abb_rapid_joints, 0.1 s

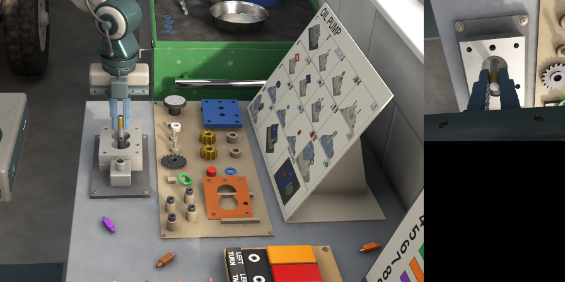R joints 4 7 -20 121 4 52 -116, 409 -148 72, 0 1 -100, 100 -1 0, 11. Torso joints 421. Base. Camera 431 -1311 766, 12 84 -53, 99 -11 5
MoveAbsJ [4.4,6.8,-20.2,121.4,3.5,52.3,-116.3], vmax, fine, tool0;
g_MoveTo 10.9;
Set_torso [421.0];
Set_base [0.0,0.0,0.0];

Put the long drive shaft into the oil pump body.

g_MoveTo 25.9;
